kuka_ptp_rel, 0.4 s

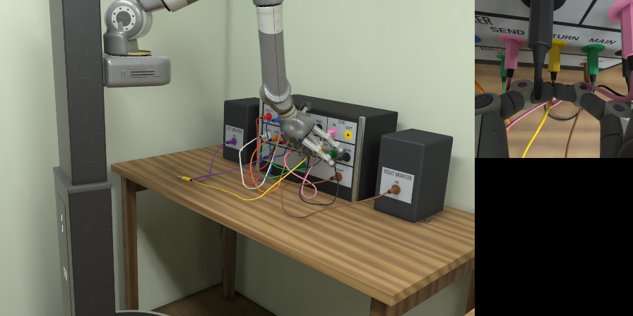R joints 32 58 12 115 -12 -29 75, 636 -149 146, 59 3 -80, 21 -97 12, 0, tips 0 -12 157, 30 109 169, 0 8 160, -30 109 169. Torso joints 989. Camera -420 -1528 599, 47 84 -27, 88 -48 3

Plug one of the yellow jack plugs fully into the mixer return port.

PTP_REL {A1 2.42, A2 -1.91, A3 0.56, A4 3.47, A5 -1.26, A6 -0.98, A7 0.13}
GRIP(28.4)
SET_thumb({thumb_x 0.0, thumb_y -16.0, thumb_z 3.2})
SET_index({index_x 0.0, index_y 6.3, index_z -5.6})
SET_middle({middle_x 0.0, middle_y 17.6, middle_z 4.6})
SET_ring({ring_x 0.0, ring_y 7.9, ring_z -6.3})
